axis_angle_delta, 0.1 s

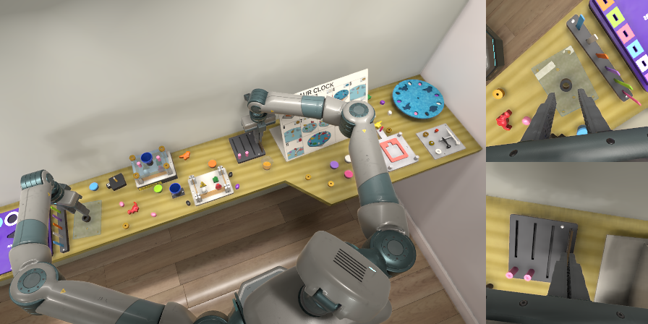R 704 -169 898, 0 -1 -100, -6 -100 0, 2. L 670 586 935, 0 0 -100, 55 83 0, 42. Base. Camera 61 143 2041, 44 -16 -88, -40 -92 -3

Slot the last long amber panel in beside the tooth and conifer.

right position: 0.0 0.0 0.3; gripper: 0.0
left position: 0.0 0.0 0.0
base: 0.0 0.0 0.0
